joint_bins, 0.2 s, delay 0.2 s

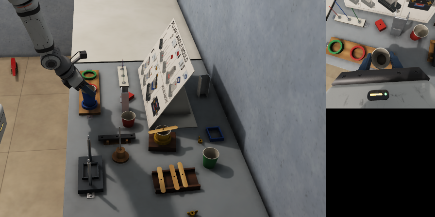R joints -47 34 129 -141 22 -18, 451 345 890, 54 24 -80, 41 -91 0, 52. Torso joints 534. Base. Camera 580 -945 1821, 10 78 -62, 99 -8 6

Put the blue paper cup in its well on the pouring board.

128 129 128 128 129 129 173 128 128 128 128
